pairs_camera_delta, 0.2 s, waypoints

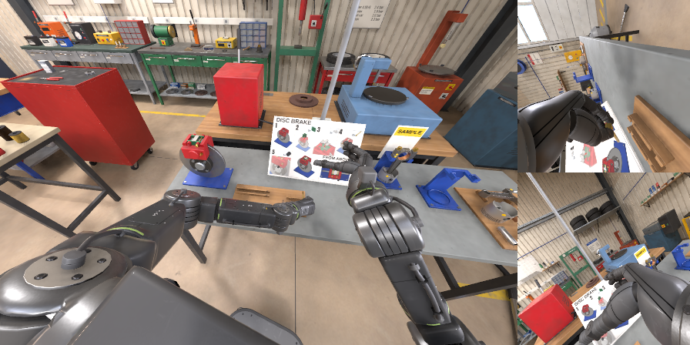R 177 -44 411, -51 -44 74, 84 -45 31, 81, tips 13 -10 103, 18 89 104, 3 90 105, -11 90 102, -24 88 86. L 185 125 711, 12 -22 97, -99 -10 10, 2, tips 12 -31 105, 21 -47 107, 5 -44 104, -8 -36 47, -18 -35 43. Base. Camera 1458, 0 -69 -72

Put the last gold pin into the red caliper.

R: position x=+0 y=+0 z=+0 rotation rx=-0.1 ry=+0.0 rz=+0.0 | L: position x=-8 y=-4 z=-4 rotation rx=+0.4 ry=-0.7 rz=+0.7 grip=-2 thumb thumb_x=+3 thumb_y=-12 thumb_z=-4 index index_x=-3 index_y=+12 index_z=-5 middle middle_x=+0 middle_y=+2 middle_z=-1 ring ring_x=+0 ring_y=+1 ring_z=+0 little little_x=+0 little_y=+0 little_z=+0 | base forward=+0 left=+0 turn_left=+0.0
